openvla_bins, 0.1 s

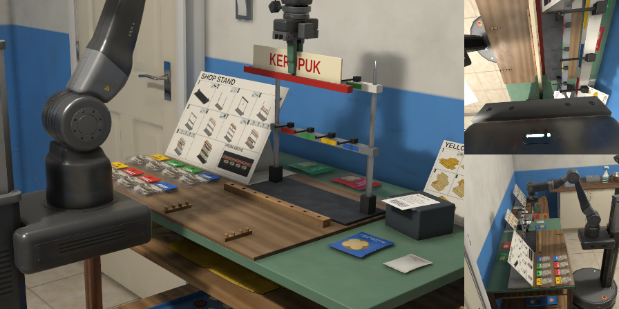R 154 -213 1765, -1 96 27, 78 -16 61, 4. Base. Camera 617, 1 -97 -26

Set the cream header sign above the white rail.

137 112 131 129 128 129 9 128 128 128
